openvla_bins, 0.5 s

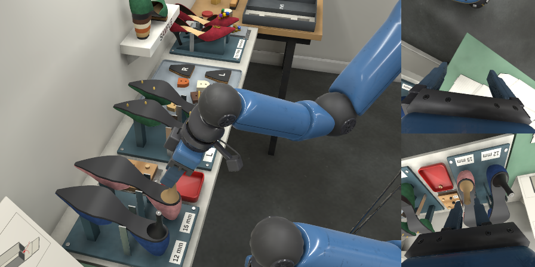R -62 86 826, -43 61 67, -23 64 -73, 29. L 105 324 706, -1 75 66, 15 66 -74, 94. Camera 761, 1 -75 -66

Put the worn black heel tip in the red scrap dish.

120 133 86 128 128 128 72 128 128 128 128 128 128 255
